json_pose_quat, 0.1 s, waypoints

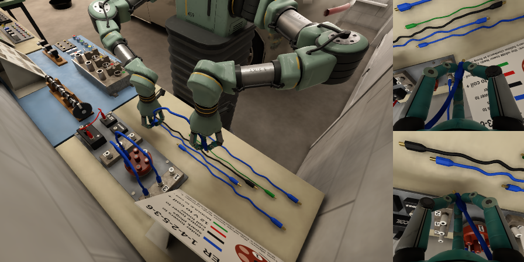R 471 61 903, 4 -4 -100, 30 95 -2, 11, tips 0 -13 145, 13 7 145, -11 6 145. L 469 348 1032, 6 7 -100, -28 96 5, 10, tips 0 18 146, 9 -5 145, -10 -6 146. Base. Camera 733 536 1535, -46 -39 -80, -66 75 2
{"right": {"position": [0.471, 0.061, 0.903], "rotation": [0.023, 0.153, 0.988, -0.016], "gripper": 0.011, "thumb": [0.000, -0.013, 0.145], "index": [0.013, 0.007, 0.145], "middle": [-0.011, 0.006, 0.145]}, "left": {"position": [0.469, 0.348, 1.032], "rotation": [0.033, -0.141, 0.989, 0.030], "gripper": 0.010, "thumb": [0.000, 0.018, 0.146], "index": [0.009, -0.005, 0.145], "middle": [-0.010, -0.006, 0.146]}, "base": [0.000, 0.000, 0.000]}

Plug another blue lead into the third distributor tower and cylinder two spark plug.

{"right": {"position": [0.474, 0.055, 0.921], "rotation": [0.054, 0.265, 0.962, 0.045], "gripper": 0.013, "thumb": [0.000, 0.009, 0.132], "index": [-0.014, -0.008, 0.126], "middle": [0.016, -0.009, 0.125]}, "left": {"position": [0.473, 0.298, 1.022], "rotation": [0.063, -0.274, 0.959, -0.036], "gripper": 0.000, "thumb": [0.000, 0.002, 0.138], "index": [-0.006, 0.005, 0.135], "middle": [0.007, 0.008, 0.134]}, "base": [0.000, 0.000, -0.001]}
